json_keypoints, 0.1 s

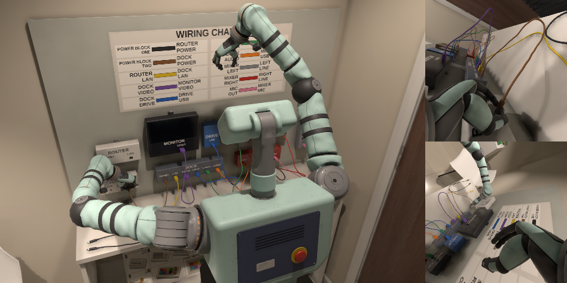R 523 -81 621, 45 -30 -84, 28 94 -18, 31, tips 13 17 105, 17 61 105, 4 61 105. L 625 315 96, 39 0 -92, 0 100 0, 0, tips 18 -30 91, 16 -47 92, 5 -38 52. Base. Camera -510 346 921, 82 -30 -48, -34 -94 1
{"right": {"points": [468.8, -45.7, 721.8, 516.0, -105.3, 625.6, 530.0, -57.4, 616.2], "thumb": [12.8, 17.4, 104.7], "index": [17.4, 60.8, 105.4], "middle": [3.6, 60.7, 105.0]}, "left": {"points": [578.5, 315.0, 206.9, 625.0, 325.1, 96.3, 625.1, 305.0, 96.3], "thumb": [18.2, -29.7, 91.4], "index": [15.8, -46.7, 91.6], "middle": [5.4, -38.0, 52.2]}, "base": [0.0, 0.0, 0.000]}

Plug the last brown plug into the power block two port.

{"right": {"points": [470.6, -45.5, 721.2, 517.7, -105.0, 624.9, 531.7, -57.2, 615.5], "thumb": [13.0, 16.8, 104.0], "index": [17.5, 61.2, 105.8]}, "left": {"points": [584.8, 317.7, 206.0, 631.6, 328.1, 95.6, 631.7, 308.1, 95.5], "thumb": [17.2, -50.7, 76.3], "index": [20.1, -27.0, 76.8], "middle": [5.3, -38.0, 52.7]}, "base": [0.1, 0.1, 0.000]}
